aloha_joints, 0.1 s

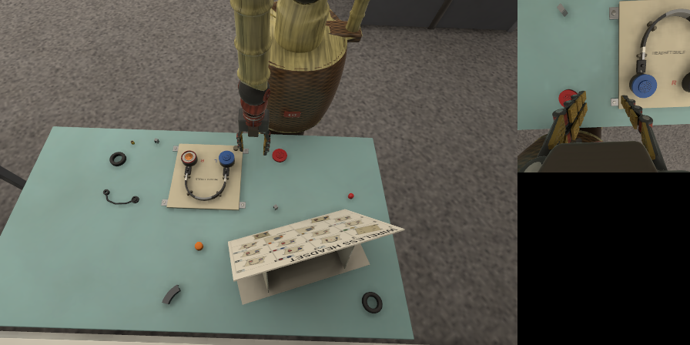R joints 25 25 33 125 5 -3 -30, 330 -139 89, 0 0 -100, 0 -100 0, 71. Torso joints 364. Base. Camera 851 -122 887, -47 1 -88, -3 100 2
[0.432, 0.428, 0.583, 2.178, 0.083, -0.051, -0.518, 0.54, 0.364, 0.000, 0.000, 0.000]

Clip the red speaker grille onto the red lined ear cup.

[0.280, 0.371, 0.673, 2.195, 0.005, -0.098, -0.288, 0.54, 0.364, 0.000, 0.000, 0.000]
